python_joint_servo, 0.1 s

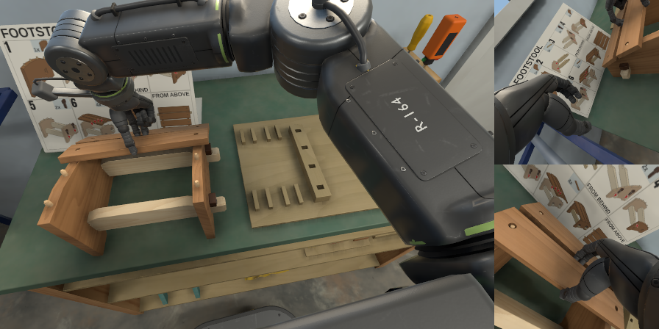R joints 105 -7 -103 70 95 -81 79, 504 118 900, -40 -1 -92, 91 -8 -40, 51, tips 13 6 105, 20 70 106, 5 70 105, -9 36 47, -18 35 43. L joints 102 71 -96 74 118 -69 -45, 559 416 950, 0 0 -100, -71 71 0, 42, tips 12 -12 104, 20 -67 105, 6 -67 105, -8 -34 55, -18 -33 50. Torso joints 608. Base. Head -13 53. Camera 137 -25 1269, 57 -13 -81, -22 -98 0
right.servo_j([1.831, -0.116, -1.804, 1.220, 1.654, -1.414, 1.380])
right.gripper.move(0.051)
right.move_thumb(0.013, 0.006, 0.105)
right.move_index(0.020, 0.070, 0.106)
right.move_middle(0.005, 0.070, 0.105)
right.move_ring(-0.009, 0.036, 0.047)
right.move_little(-0.018, 0.035, 0.043)
left.servo_j([1.785, 1.232, -1.669, 1.293, 2.059, -1.203, -0.786])
left.gripper.move(0.042)
left.move_thumb(0.012, -0.012, 0.104)
left.move_index(0.020, -0.067, 0.105)
left.move_middle(0.006, -0.067, 0.105)
left.move_ring(-0.008, -0.034, 0.055)
left.move_little(-0.018, -0.033, 0.050)
torso.move(0.608)
base.move(0.000, 0.000, 0.000)
head.move(-0.224, 0.930)

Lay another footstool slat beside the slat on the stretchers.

right.servo_j([1.829, -0.115, -1.801, 1.214, 1.660, -1.418, 1.372])
right.gripper.move(0.037)
right.move_thumb(0.012, 0.006, 0.105)
right.move_index(0.020, 0.069, 0.106)
right.move_middle(0.005, 0.070, 0.104)
right.move_ring(-0.009, 0.037, 0.047)
left.gripper.move(0.043)
left.move_thumb(0.012, -0.011, 0.104)
left.move_little(-0.017, -0.033, 0.049)
head.move(-0.222, 0.929)
